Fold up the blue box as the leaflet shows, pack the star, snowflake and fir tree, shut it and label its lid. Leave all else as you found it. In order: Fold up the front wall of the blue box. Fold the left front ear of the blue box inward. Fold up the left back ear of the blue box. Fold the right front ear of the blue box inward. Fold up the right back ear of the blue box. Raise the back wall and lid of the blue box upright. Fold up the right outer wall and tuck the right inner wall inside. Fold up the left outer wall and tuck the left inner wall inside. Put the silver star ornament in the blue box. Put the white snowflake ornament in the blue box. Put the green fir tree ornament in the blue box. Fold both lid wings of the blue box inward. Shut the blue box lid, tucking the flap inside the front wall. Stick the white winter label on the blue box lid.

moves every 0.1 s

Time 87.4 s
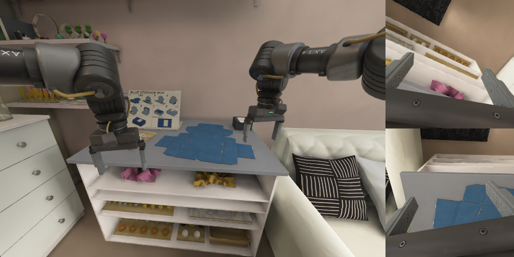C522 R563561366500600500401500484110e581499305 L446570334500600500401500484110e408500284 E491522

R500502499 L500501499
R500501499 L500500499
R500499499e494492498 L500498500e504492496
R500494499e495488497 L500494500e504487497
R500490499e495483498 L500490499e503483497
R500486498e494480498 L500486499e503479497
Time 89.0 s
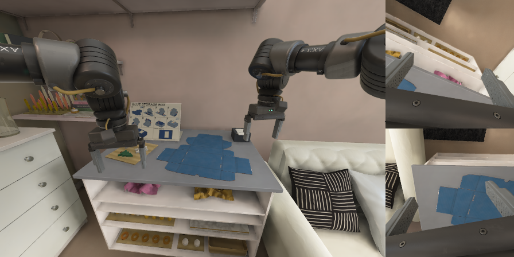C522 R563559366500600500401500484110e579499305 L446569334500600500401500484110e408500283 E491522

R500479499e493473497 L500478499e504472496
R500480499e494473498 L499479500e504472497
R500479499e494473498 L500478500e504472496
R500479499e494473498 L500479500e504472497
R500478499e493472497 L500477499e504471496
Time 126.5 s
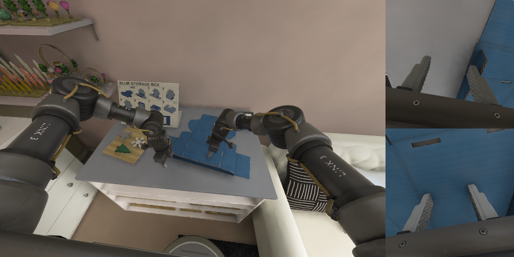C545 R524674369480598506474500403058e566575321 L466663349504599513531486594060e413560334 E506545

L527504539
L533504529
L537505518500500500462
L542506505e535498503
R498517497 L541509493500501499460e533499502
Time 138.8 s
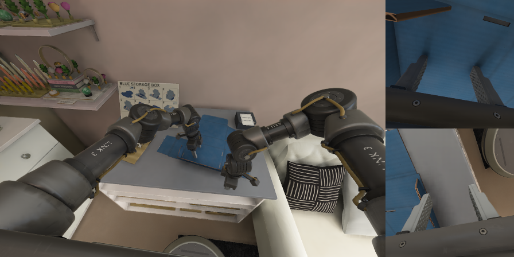C545 R541663322504599513468514406059e587561320 L506674370520598494532500595070e458581331 E506545

R502504548
R491504545
R480505539500500500463
R471506528
R467508517501500500460
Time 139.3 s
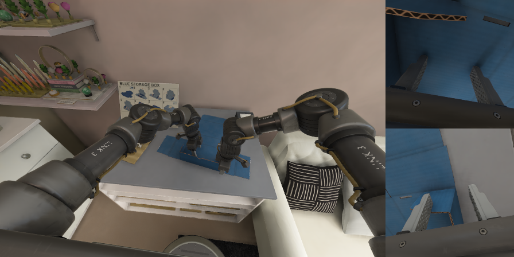C545 R536664340504599513468513406053e581562321 L505674370520598494532500595070e458581331 E506545

R469509507500500500460e472499504
R476509502500500500461e477498503
R486507501e486493502 L501519502
Re495493501
hold
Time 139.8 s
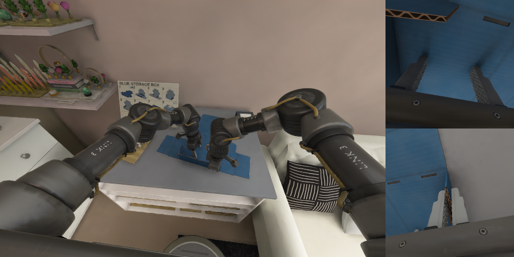C545 R527665341505599514468515407008e571562323 L505674370519598494531500595070e458580332 E506545

R496505502499499501536
hold
hold
hold
hold
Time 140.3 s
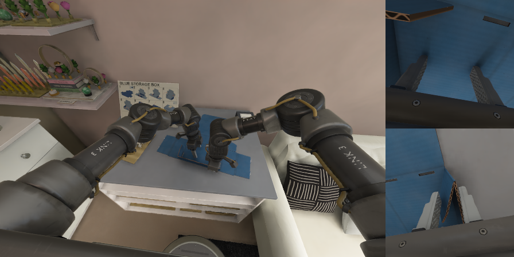C545 R526665340505599514468515406037e571563323 L506674370520598493532500595070e458580331 E506545

hold
R503503503
R514502499
R528500495499500500460
R543499493500500500460
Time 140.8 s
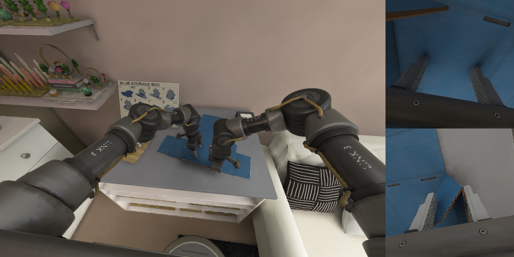C545 R531665338505599514468515406044e576562322 L506674370520598493532500595070e459580331 E506545

R552500494502500499460
R558503502506500498470e547485488
R557505510509500497500e548493486
R558507515512500496500e550501482
R558508515512500496500e551505478
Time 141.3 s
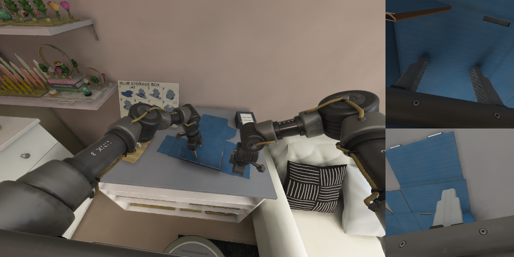C545 R557664339508596525469527409000e599561316 L506674370520598493531500595070e458580331 E506545

R558507516513500496500e553509473
R557507516512500496500
R549507514510501496500
R538505511508500497500
R521504508505500498500
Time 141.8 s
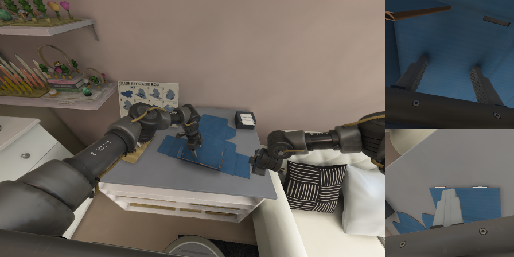C545 R580665343514590542471544415000e619566304 L505674370519598494531500595070e458580331 E506545

hold
hold
hold
hold
hold
R501506505
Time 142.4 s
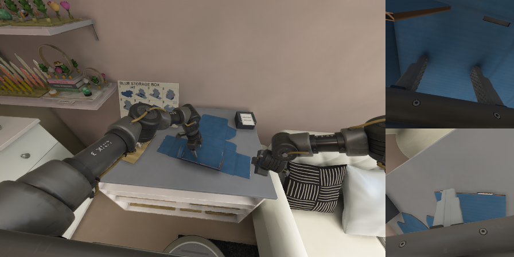C545 R583665344515588545472547416000e621567303 L506674370520598494531500595070e458580331 E506545

R500507507
R500507507
hold
hold
hold
R502513506e502504497
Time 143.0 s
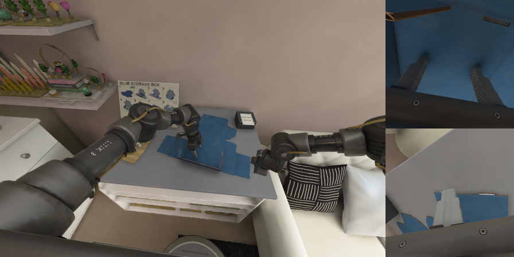C545 R583666345515588545472547416000e621567303 L506674370520598494531500595070e458580331 E506545

R502521507e505514494
R502526506
R501522505
R498515505
R494509505
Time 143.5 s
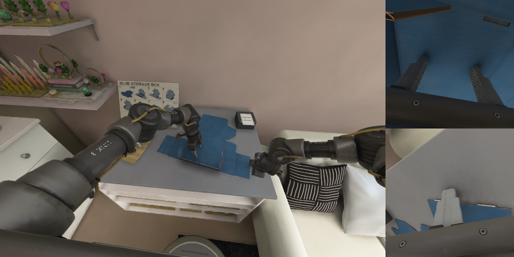C545 R583674346515588545472547416000e621575302 L505674370519598494531500595070e458580331 E506545

R493506506
R492506507
hold
R494504506
R495496506
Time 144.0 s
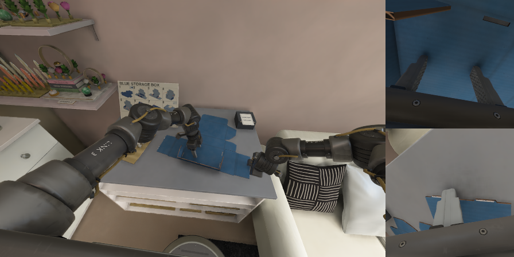C545 R581674347515588545472547416000e619576304 L505674370519598494531500595070e458580332 E506545

R495486506
R491479508
R487478509
R482480511e490476511
R479482512
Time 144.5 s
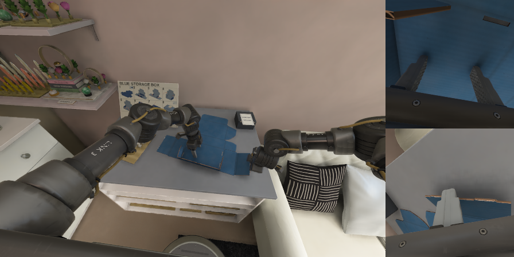C545 R579665348516588544472547416000e617569306 L505674370519598494531500595070e458580332 E506545

R476486513
R478491512
R493495508
R509498504
R519500507
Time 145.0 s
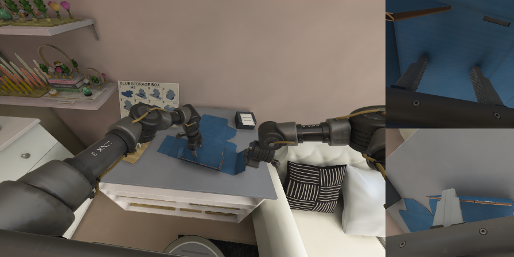C545 R574657349516588544472547416000e614565308 L506674370520598493531500595070e459580331 E506545

R519501516
R517505530
R514509542e499495501
R508513545e490497507
R500515544
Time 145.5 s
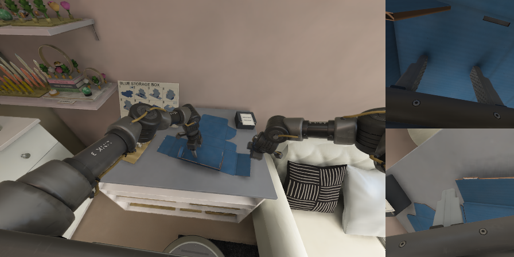C545 R581658362515588544472547416000e615565307 L506674370520598494532500595070e458580331 E506545

R489519540
R480522536
R476524525
R479521515
R487515507
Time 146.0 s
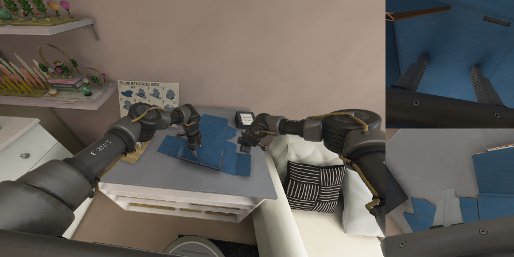C545 R573666375515588544472547416000e602572313 L506673370520598493531500595070e458580331 E506545

hold
hold
hold
R500512504
R500520504
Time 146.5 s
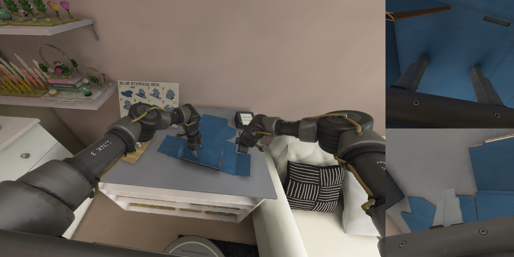C545 R571668376515588545472547417000e601574314 L506673370520598494531500595070e458580331 E506545

R499524503
R499521503499500500500
R497515504
R495509506
R493506506
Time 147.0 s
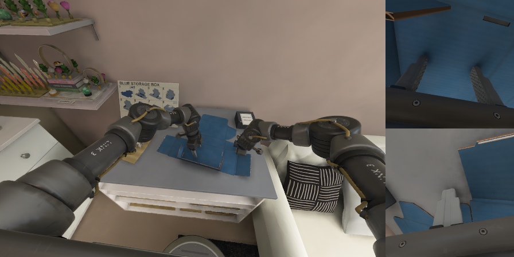C545 R570674376515588544472547416000e598578314 L505674370519598494531500595070e458580332 E506545

R491506507
hold
R496505505e499491502
R497498505e502486502
R495489505e502482503
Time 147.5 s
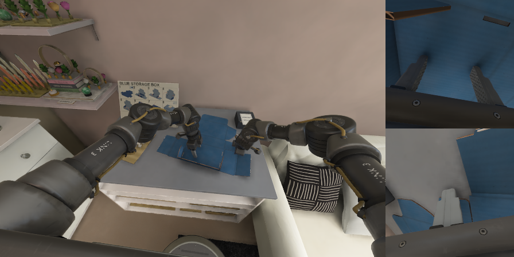C545 R568674377516588544472547416000e596578315 L505674370519598494531500595070e458580331 E506545

R492482507e503479503
R489481508e500478504
R485483509
R483485510
R480488511
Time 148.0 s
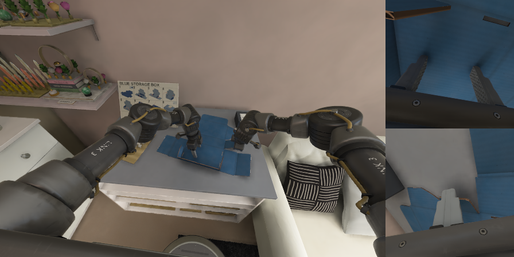C545 R565663378516588544472547416000e594571317 L505674370519598494531500595070e458580332 E506545

R482492510500499502500
R498501505501499504500
R516511499501499507500
R525522495502500509500
R523527496503500511500 L501519502500501500500
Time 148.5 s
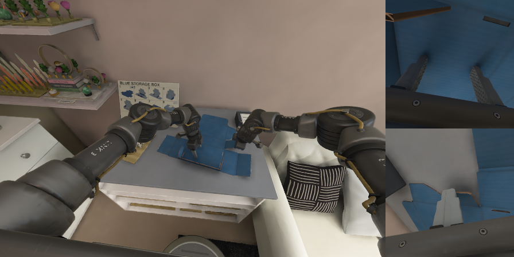C545 R567662377510588546469546417000e602571314 L506674370520598493531500595070e458580331 E506545

R515532498504500512500e533513481
R508532502504500512500e525512484 L500519502
R499518507503500510500e514506491
R492501512502500508500
R486485513
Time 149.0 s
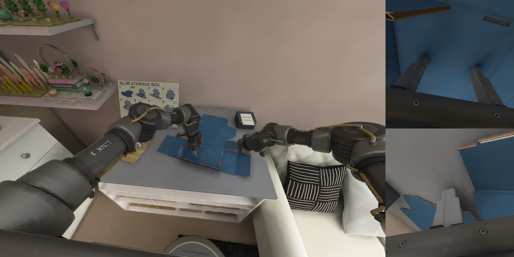C545 R569671377495586551461545420000e610578308 L505674370519598494531500595070e458580331 E506545

R484480511500500502500
R478479512
R472482514499500499500
R466489515498500496500
R463498516497500492500e452487523
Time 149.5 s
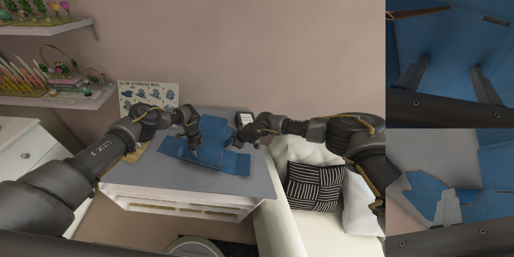C545 R558660382495586551461545420000e603573313 L505674370519598494531500595070e458580332 E506545

R463509516496500490500
R465517516496500489500
R470526513495500489500
R476530511496500489500
R483529509497500491500
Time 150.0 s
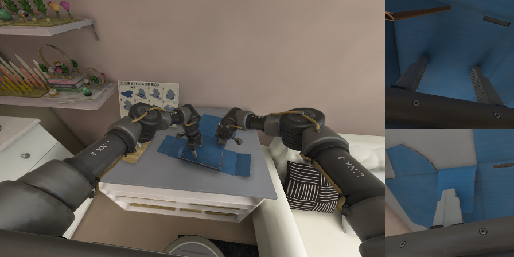C545 R542666387510588546469546417000e575577320 L506674370520598494531500595070e458580331 E506545

R488524507498500494500
R494515505
R498509504
hold
hold
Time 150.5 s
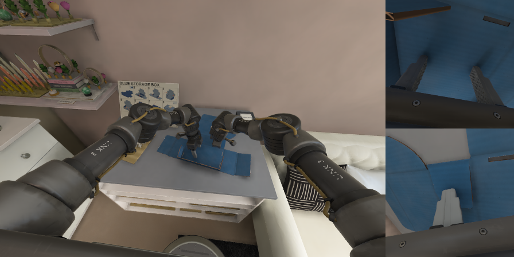C545 R539671388515588545472547416000e565581320 L505674370520598494531500595070e458580331 E506545

R498494501498492496500
R495483499497484492528
R493472497496477488500
R495471496495473486500e502456507
R501478498495471484500
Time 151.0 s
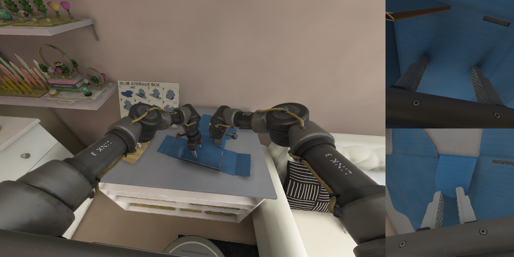C545 R536661386515588545502545411028e567571322 L506674370520598494531500595070e458580331 E506545

R508489500495470483500
R514497501495468481500
R518498502496466480500e512481500
R520499504496465479500e518489499
R521500506496465479500e521490499
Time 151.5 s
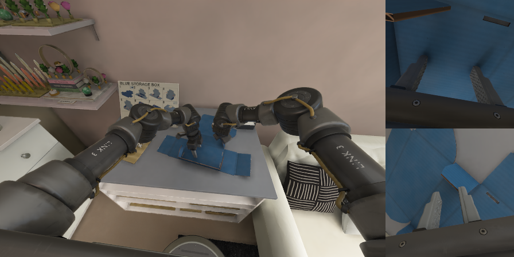C545 R542655383517586548560529426028e571562323 L506674370520598494531500595070e459580332 E506545

R521500506497464479500e523489498
R520499506498466480500e521485499
R514501503497472484500e518489498
R509500503498480488500e513490498
R505502503498489493500e509494499
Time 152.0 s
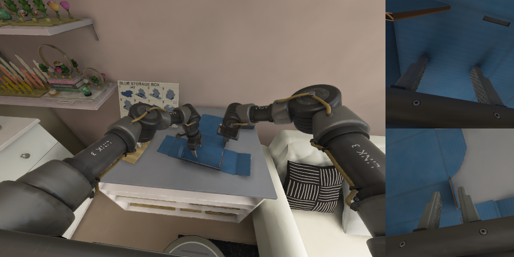C545 R549653383517583552594502465028e578560322 L506673370520598494531500595070e458580331 E506545

Re504493500
hold
hold
hold
R502511508500500500490
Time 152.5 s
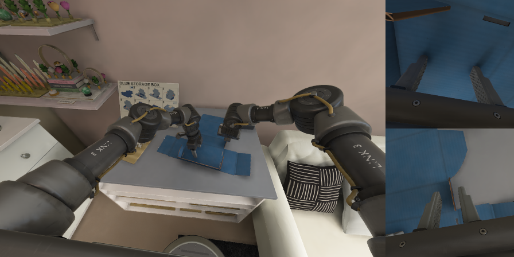C545 R550652383518583553595500468028e579560322 L506674370520598494531500595070e458580331 E506545

R503517513
R504522516
R503522516500499501500e501513499
R504522515e504516498
R504520513
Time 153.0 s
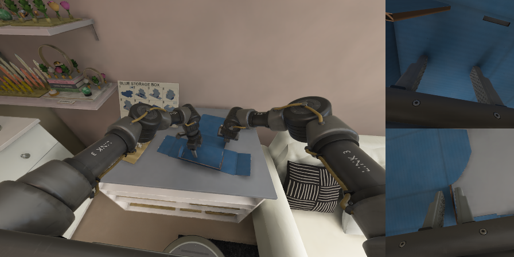C545 R551661389517583553595500469018e578568321 L506674370520598494531500595070e458580331 E506545

R503513510
R501508507500500500500
hold
R500505503500500500482
R500504503
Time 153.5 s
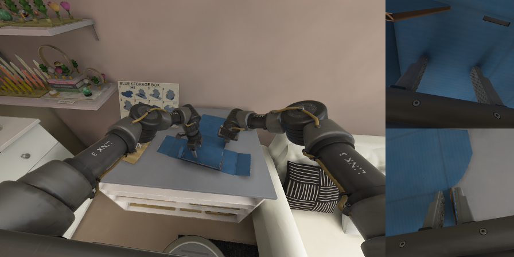C545 R551663390517583554595501469014e577571321 L506674370520598494531500595070e458581331 E506545

hold
R501504504
hold
hold
R498498494497500500500
R494492484495500501504
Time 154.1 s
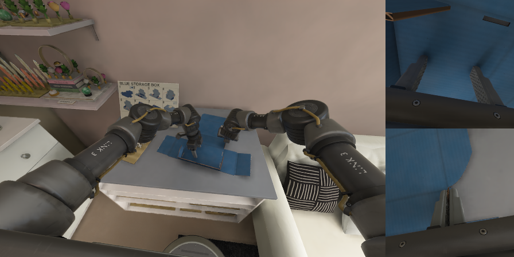C545 R551662388517583553595500469003e578570321 L506674370520598494531500595070e458580331 E506545

R491490473492500502500
R489493468491500502500 L500519501
R487499465490499503500
R486506464490499503500
R487515465490499503500
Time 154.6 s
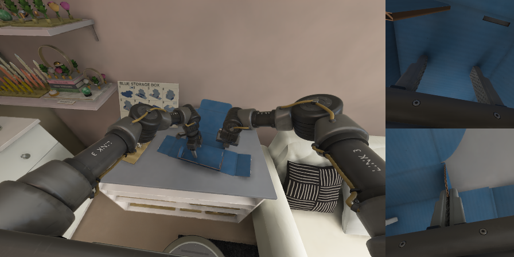C545 R546658373515588545595500468003e582565321 L506674370520598493532500595070e458580331 E506545

R488522468490499503500
R489528472490499503500
R491531477490499503500
R495526487
hold
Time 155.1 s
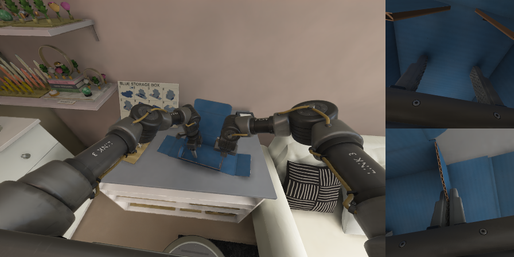C545 R543665363512592537595500468003e582570321 L506674370520598493532500595070e459581331 E506545

R499512501
hold
hold
R499512501493500502500e500494501
R499515498489500503500e499495501 L500517501
